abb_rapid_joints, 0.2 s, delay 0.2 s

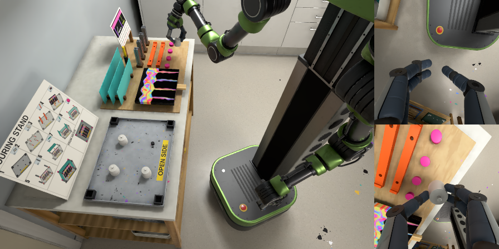R joints 81 25 90 40 -108 107, 224 -731 923, -5 -2 -100, -99 -12 5, 27, tips 0 -21 144, 12 23 147, -12 23 147. L joints 1 -31 94 -1 -100 -1, 147 223 602, 5 0 -100, -100 0 -5, 20, tips 0 19 145, 12 -18 146, -12 -18 146. Torso joints 617. Base. Camera 597 399 1748, -20 -54 -82, -93 38 -2
T_ROB_R: MoveAbsJ [80.7,25.5,90.2,39.6,-108.5,107.3], vmax, fine, tool0;
T_ROB_R: g_MoveTo 26.7;
T_ROB_R: Set_thumb [0.0,-20.9,144.1];
T_ROB_R: Set_index [11.5,22.7,146.6];
T_ROB_R: Set_middle [-11.5,22.9,146.8];
T_ROB_L: MoveAbsJ [1.2,-31.0,93.9,-0.8,-100.3,-1.1], vmax, fine, tool0;
T_ROB_L: g_MoveTo 19.8;
T_ROB_L: Set_thumb [0.0,19.1,145.3];
T_ROB_L: Set_index [11.5,-17.8,146.5];
T_ROB_L: Set_middle [-11.5,-17.8,146.5];
Set_torso [616.8];
Set_base [0.0,0.0,0.0];

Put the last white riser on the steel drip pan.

T_ROB_R: MoveAbsJ [71.3,15.3,105.8,40.2,-110.2,114.7], vmax, fine, tool0;
T_ROB_R: g_MoveTo 12.1;
T_ROB_R: Set_thumb [0.0,9.9,129.1];
T_ROB_R: Set_index [11.5,-4.7,134.8];
T_ROB_R: Set_middle [-11.5,-5.6,134.8];
T_ROB_L: g_MoveTo 19.9;
T_ROB_L: Set_thumb [0.0,19.6,146.1];
T_ROB_L: Set_index [11.5,-17.6,147.0];
T_ROB_L: Set_middle [-11.5,-17.6,147.0];
Set_base [0.1,0.0,0.0];
